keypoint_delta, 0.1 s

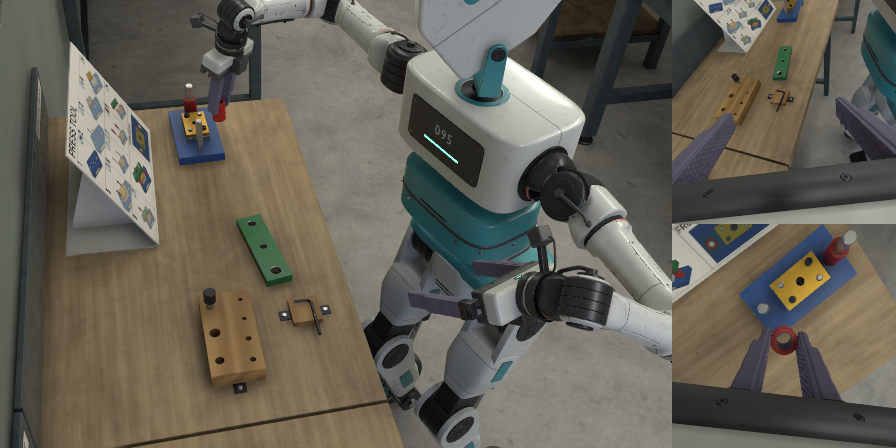R -208 1070 1561, -19 98 11, 51 0 86, 31. L 232 899 856, -53 57 63, 80 8 60, 128. Base. Camera 1220, 4 68 74, 100 -6 0

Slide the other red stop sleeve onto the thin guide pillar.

R470485496506499499484499487 L500500500 B500500500
